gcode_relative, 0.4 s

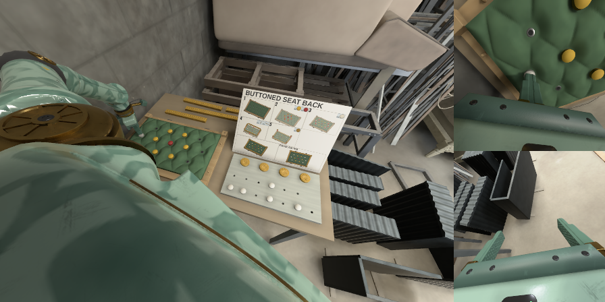R 77 -500 655, 64 -37 -68, -65 -74 -21, 110. L 169 731 916, 0 0 -100, -31 -95 0, 0. Base. Head 43 54. Camera 85 49 1481, 43 40 -81, 68 -73 0

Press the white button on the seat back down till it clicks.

T2 G91 G1 X0.3 Y-0.4 Z-10.6 A0.1 B-0.1 C0.0 S0.5
